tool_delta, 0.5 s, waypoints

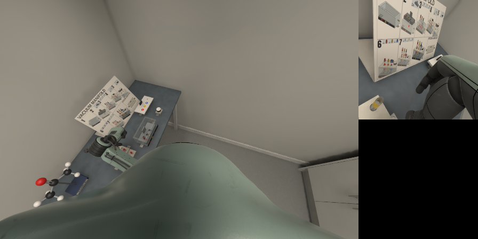R -391 754 300, 0 100 2, -11 -2 99, 25, tips 20 25 149, 20 87 150, 8 52 89, -14 49 79. Base. Camera 1749, 0 86 52, 100 0 0

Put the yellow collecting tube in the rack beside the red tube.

R559485522495500513501t500500500i500500500m500500500r500500500 B500500500
